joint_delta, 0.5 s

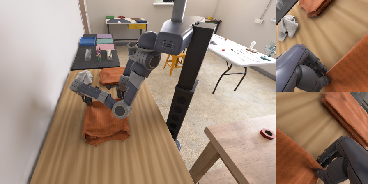R joints -38 72 -104 65 61 -96 146, 306 173 834, -7 6 -100, 79 -61 -9, 3, tips 14 30 124, 22 48 125, 4 49 126, -12 47 122, -28 49 109. L joints 67 36 -58 79 59 -84 -64, 465 328 833, -5 7 -100, -58 81 9, 1, tips 16 -30 124, 21 -46 124, 3 -46 125, -13 -48 122, -28 -49 109. Torso joints 619. Base. Camera -178 772 1507, 38 -69 -62, -86 -51 4

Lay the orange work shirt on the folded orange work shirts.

R560572552595562465490497t504531488i496482491m501489494r500500500l500501500 L464581516568505404616499t504468487i497515493m502508496r500500500l501499500 B500500500
